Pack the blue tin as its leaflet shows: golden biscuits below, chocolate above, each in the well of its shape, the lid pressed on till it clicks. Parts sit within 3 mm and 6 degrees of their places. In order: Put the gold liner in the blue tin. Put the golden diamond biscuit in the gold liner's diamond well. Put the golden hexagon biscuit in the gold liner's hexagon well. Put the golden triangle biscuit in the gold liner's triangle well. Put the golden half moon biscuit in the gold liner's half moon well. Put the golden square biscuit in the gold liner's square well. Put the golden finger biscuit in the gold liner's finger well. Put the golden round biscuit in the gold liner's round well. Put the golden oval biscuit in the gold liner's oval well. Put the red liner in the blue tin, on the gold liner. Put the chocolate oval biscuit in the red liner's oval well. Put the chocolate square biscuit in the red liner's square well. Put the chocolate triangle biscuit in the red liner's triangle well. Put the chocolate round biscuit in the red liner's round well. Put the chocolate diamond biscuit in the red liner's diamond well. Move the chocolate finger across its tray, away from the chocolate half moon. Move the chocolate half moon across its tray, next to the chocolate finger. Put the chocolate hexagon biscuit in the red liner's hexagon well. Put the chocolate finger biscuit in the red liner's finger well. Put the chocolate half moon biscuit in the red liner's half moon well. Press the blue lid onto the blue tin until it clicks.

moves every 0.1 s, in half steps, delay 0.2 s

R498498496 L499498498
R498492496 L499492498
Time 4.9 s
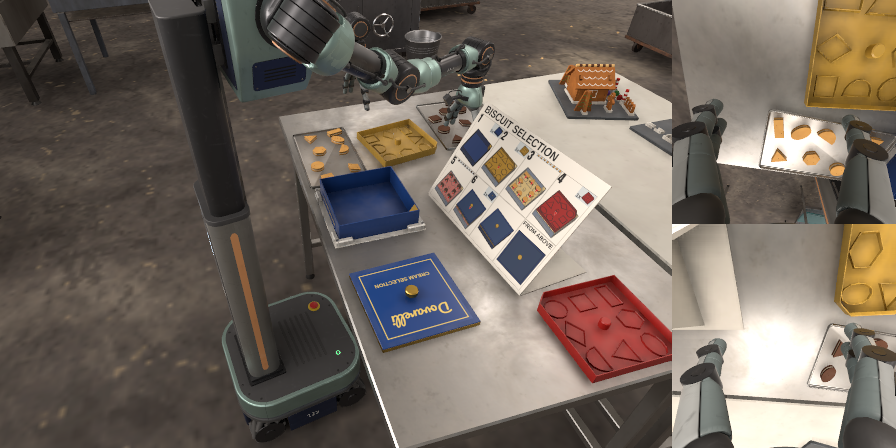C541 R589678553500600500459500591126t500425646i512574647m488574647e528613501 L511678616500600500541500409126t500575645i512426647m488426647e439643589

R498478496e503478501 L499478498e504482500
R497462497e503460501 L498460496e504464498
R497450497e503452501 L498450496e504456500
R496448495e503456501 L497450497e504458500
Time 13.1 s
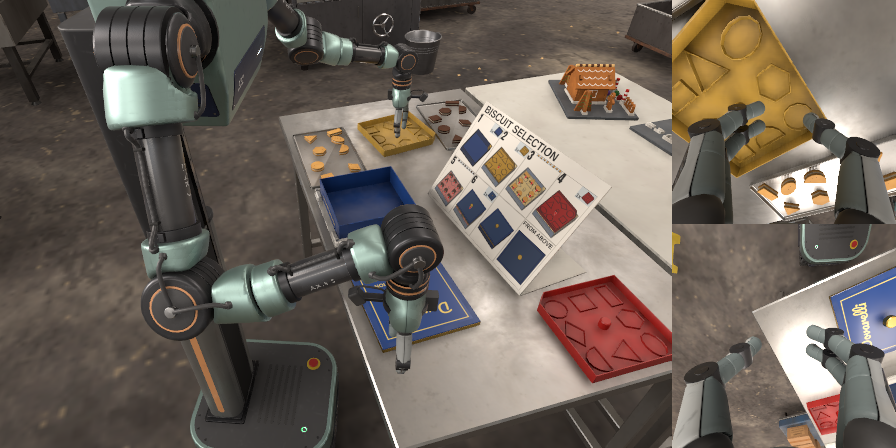C541 R521664356500600500508500600049t500466645i512532646m488532646e444625352 L544692587500600500474500403042t500530645i512471646m488471646e474610559

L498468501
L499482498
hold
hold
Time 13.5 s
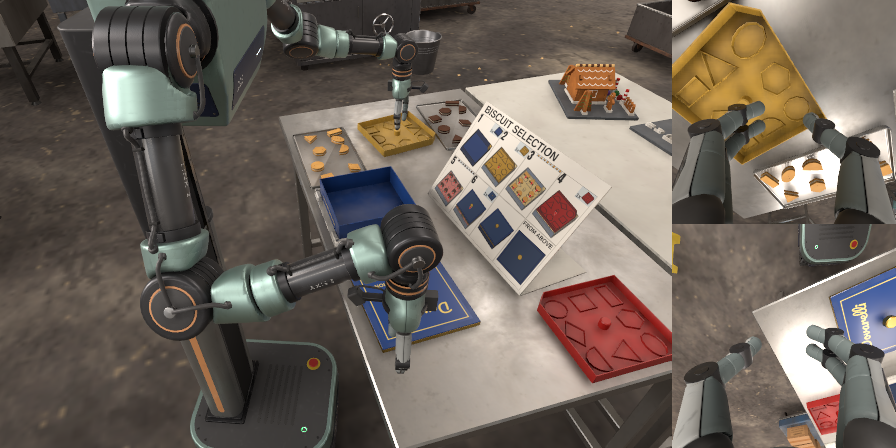C541 R521664356500600500508500600049t500466645i512532646m488532646e444625352 L544685587500600500474500403042t500530645i512471646m488471646e471608563

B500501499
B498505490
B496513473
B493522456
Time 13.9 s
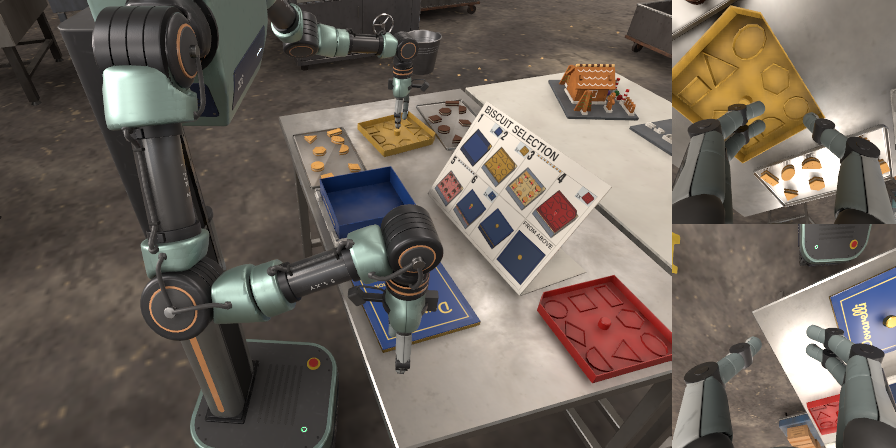C541 R521664356500600500509500600049t500466645i512533646m488533646e444625352 L545685587500600500474500404042t500530645i512471646m488471646e471607563

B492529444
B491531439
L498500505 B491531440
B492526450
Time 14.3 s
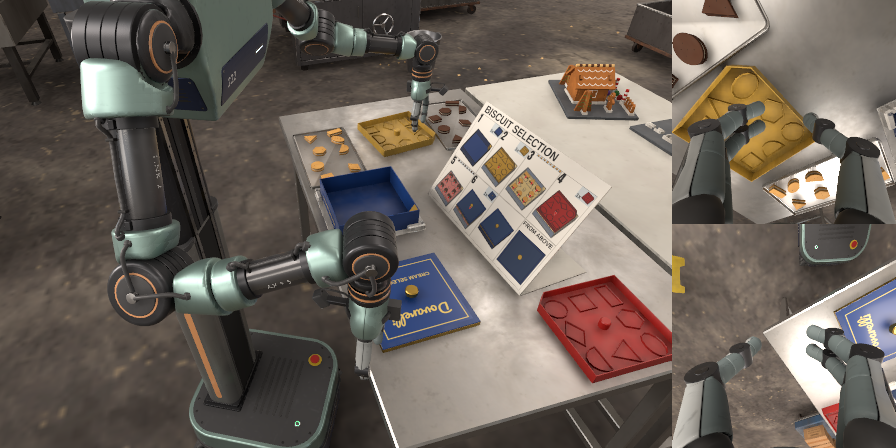C541 R505664354500600500522500597050t500466645i512533646m488533646e431625359 L561684579500600501461500408042t500530645i512471646m488471646e482607566

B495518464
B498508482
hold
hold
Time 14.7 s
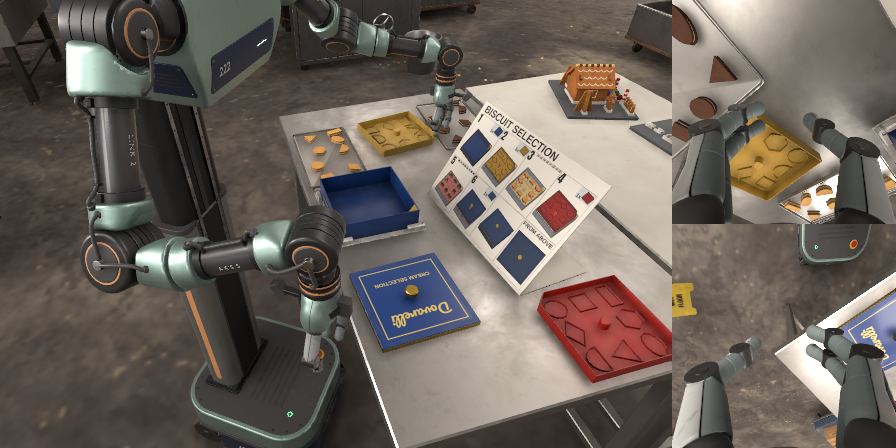C541 R490663356500600500535500594050t500466645i512533646m488533646e415625371 L575685572500600500449500414042t500530645i512471646m488471646e497607568

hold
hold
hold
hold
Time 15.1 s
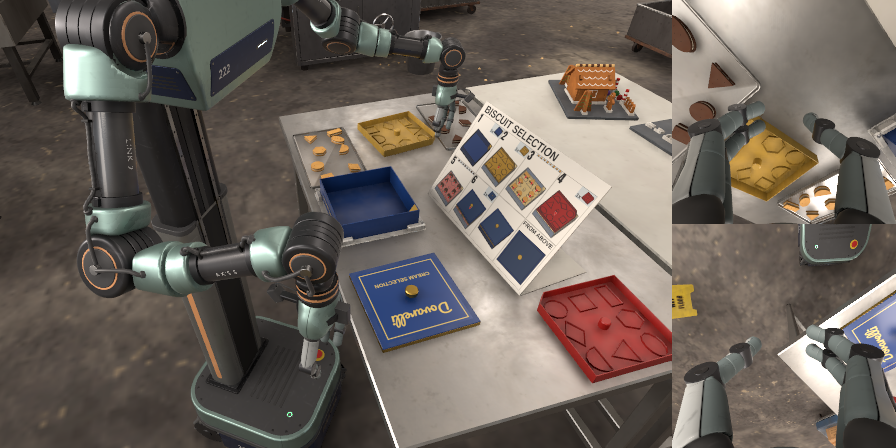C541 R490664354500600500535500594050t500466645i512533646m488533646e415625371 L576684570500600501449500414042t500530645i512471646m488471646e498607567

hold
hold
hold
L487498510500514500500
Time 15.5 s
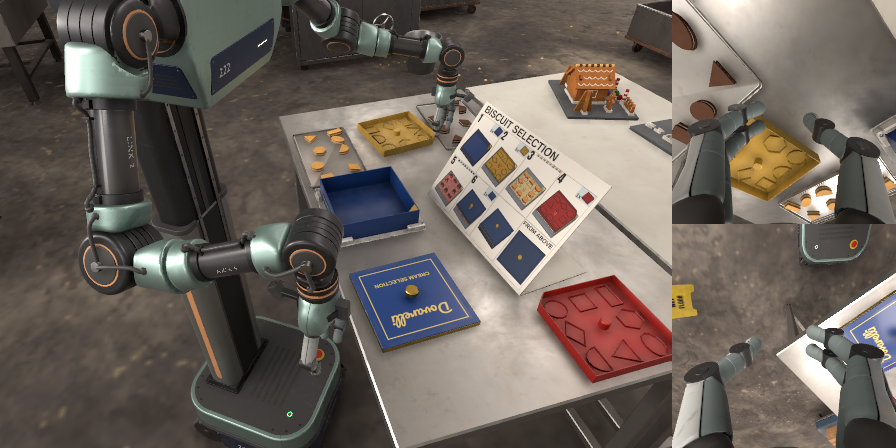C541 R490664355500600500535500594050t500466645i512533646m488533646e415625372 L576685571500600500449500414042t500530645i512471646m488471646e498607568

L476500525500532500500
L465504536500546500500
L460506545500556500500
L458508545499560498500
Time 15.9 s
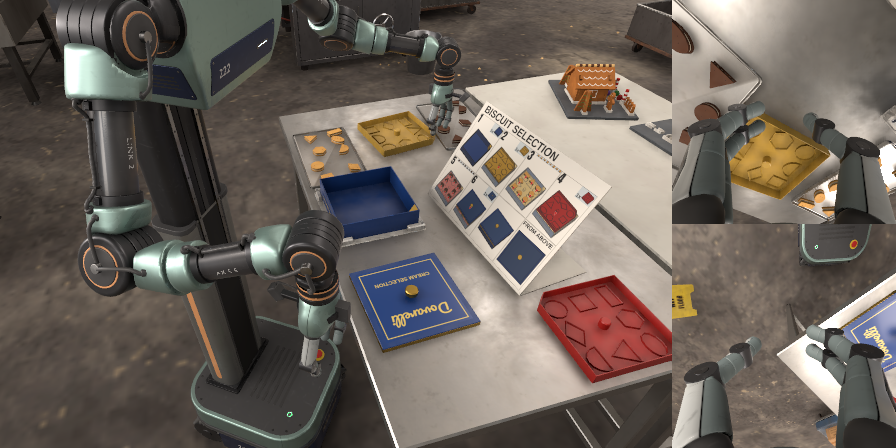C541 R490664355500600500535500594050t500466645i512533646m488533646e415625372 L572685574500600501435500424042t500530645i512471646m488471646e496606570

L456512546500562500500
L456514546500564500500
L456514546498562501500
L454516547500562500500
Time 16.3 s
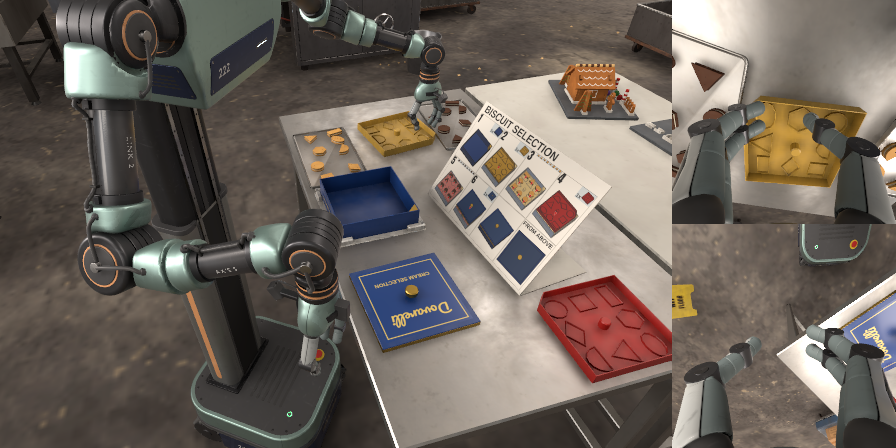C541 R490664355500600500535500594050t500466645i512533646m488533646e415625372 L564688584500600501408500460042t500530645i512471646m488471646e490601578

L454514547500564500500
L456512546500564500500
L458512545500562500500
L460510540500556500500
